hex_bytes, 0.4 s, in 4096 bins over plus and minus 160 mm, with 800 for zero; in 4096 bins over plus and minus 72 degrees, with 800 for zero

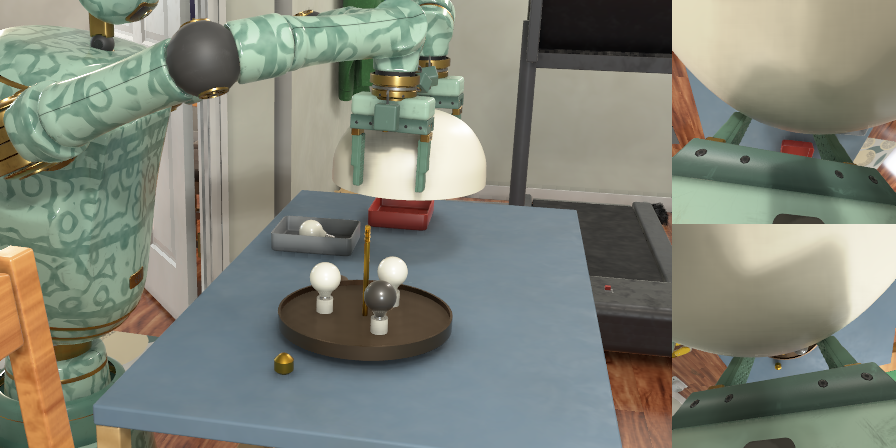R 83 311 1250, -2 100 -2, 95 1 -31, 81. L 159 313 1480, 3 100 1, -95 2 31, 80. Base. Camera 526, 1 29 96, 100 -2 0

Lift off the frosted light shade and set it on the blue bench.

8AA7FF8007FF80A8184567527E07FD80180080547D800800800
